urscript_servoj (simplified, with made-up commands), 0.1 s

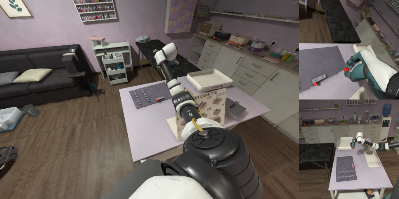R joints 45 42 72 4 -95 45, 497 -625 304, 0 0 -100, 38 -93 0, 8, tips 16 34 125, 24 57 126, 6 57 126, -10 42 57, -22 41 52. Torso joints 448. Base. Head -40 45. Camera 58 -54 713, 54 -45 -71, -64 -77 0
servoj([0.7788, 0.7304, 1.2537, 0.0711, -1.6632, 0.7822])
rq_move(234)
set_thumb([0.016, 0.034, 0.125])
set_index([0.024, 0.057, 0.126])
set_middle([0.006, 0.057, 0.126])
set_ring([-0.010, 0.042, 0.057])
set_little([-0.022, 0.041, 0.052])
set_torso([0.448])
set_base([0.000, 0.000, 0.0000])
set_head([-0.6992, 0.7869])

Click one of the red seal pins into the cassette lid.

servoj([0.7894, 0.7149, 1.2497, 0.0507, -1.6673, 0.7785])
rq_move(255)
set_thumb([0.016, 0.042, 0.123])
set_index([0.023, 0.053, 0.125])
set_middle([0.006, 0.052, 0.124])
set_little([-0.021, 0.041, 0.052])
set_base([-0.014, -0.018, -0.0002])
